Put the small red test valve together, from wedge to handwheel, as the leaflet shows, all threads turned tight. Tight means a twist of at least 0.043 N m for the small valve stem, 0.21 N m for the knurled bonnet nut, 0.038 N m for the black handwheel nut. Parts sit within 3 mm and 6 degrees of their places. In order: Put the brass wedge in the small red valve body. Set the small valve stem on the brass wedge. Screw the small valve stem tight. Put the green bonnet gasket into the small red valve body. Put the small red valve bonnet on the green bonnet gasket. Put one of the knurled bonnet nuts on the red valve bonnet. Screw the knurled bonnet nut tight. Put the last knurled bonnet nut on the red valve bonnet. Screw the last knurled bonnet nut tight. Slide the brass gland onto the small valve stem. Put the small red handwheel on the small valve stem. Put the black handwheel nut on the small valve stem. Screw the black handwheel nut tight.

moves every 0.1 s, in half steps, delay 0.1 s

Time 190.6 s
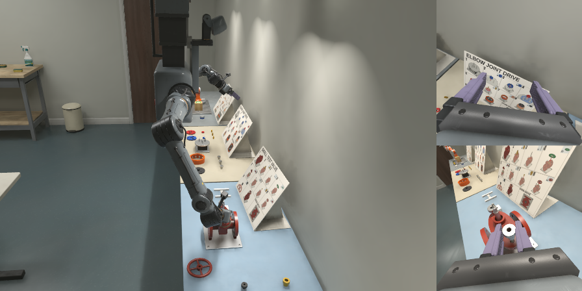C524 R516713553530550582594500466027e459607526 L539657815570564531541500409094e422639805

hold
R500504500
R500508500502498499500
R500510500
R500512500e519508499
R500514500e523506500
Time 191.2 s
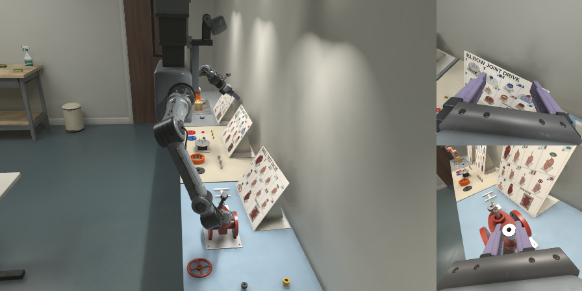C524 R516715552529549582594500467027e461608526 L540657815570564531541500409094e422639805

R500514500
R500512500
R500508500
hold
R500506500
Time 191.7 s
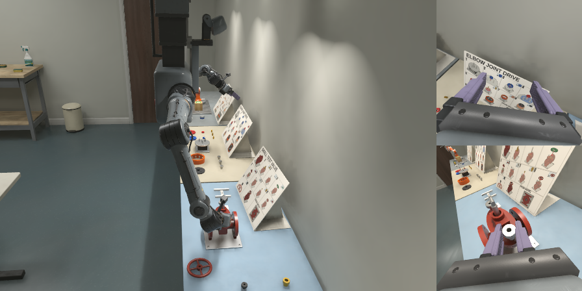C524 R516718552529548582594500467027e465610526 L539657815570564531541500409094e422639805

hold
hold
R500504500498500501510
R500504500498502501509
hold
hold
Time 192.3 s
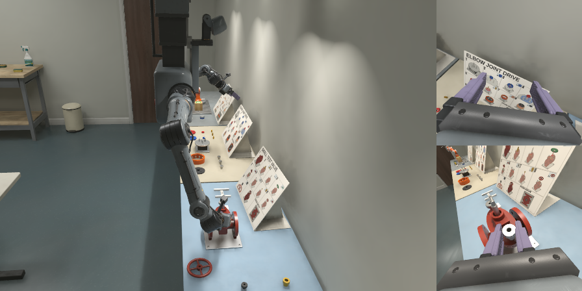C524 R516718552529548582594500467027e466610526 L539658815570564531541500409094e422639805

hold
hold
R502502499
R502502499494500502500
R502498499485500506500
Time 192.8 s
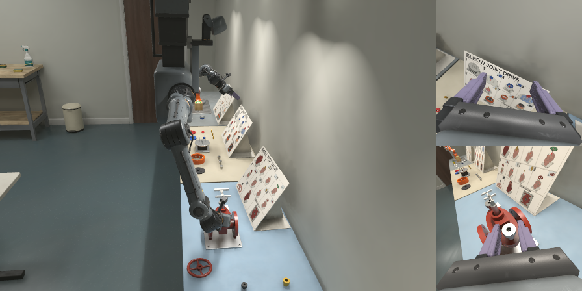C524 R516718552530549582594500466036e466610526 L539657815570564531541500409094e422639805

R497494499478500508500
R497494497472500511500
R499494496468500512500
R499494496468498512500
R499496498468498512500
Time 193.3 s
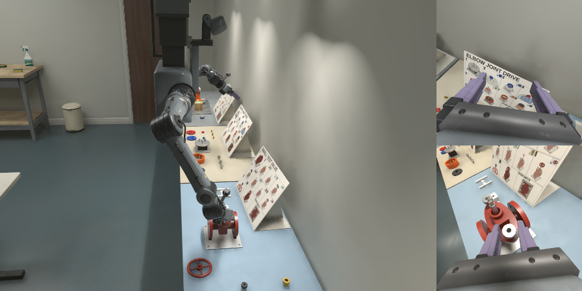C524 R516717552525568569594500466036e458602526 L539657815570564531541500409094e422639805

R499498498466500513500
R499498498466500513500
R499498498468500512500
R499500498468500512500
R499502496468500512500
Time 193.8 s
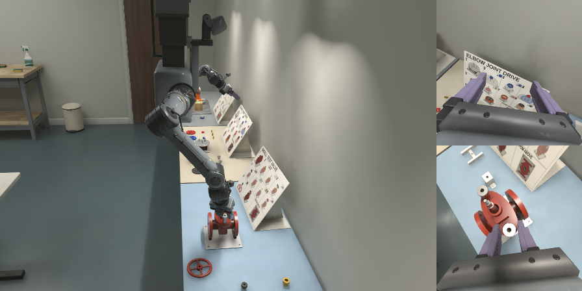C524 R516716551516588544594500466036e454597527 L539657815570564531541500409094e422639805

R499502498468500512500
R500504500468500512500
R500504500468500512500
R500504500470500511500
R500504500478500508500
